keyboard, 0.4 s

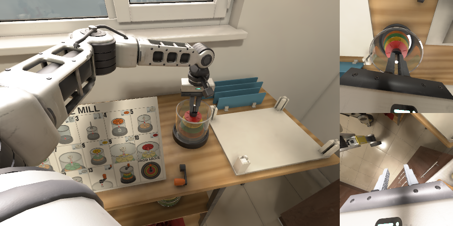R 380 219 34, 0 100 0, 56 0 83, 41. L 95 405 462, 0 100 0, -100 0 0, 10. Base. Head 34 43. Camera 1355, 0 68 73, 100 0 0

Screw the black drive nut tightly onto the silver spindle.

L> f11 s1 e51 x9
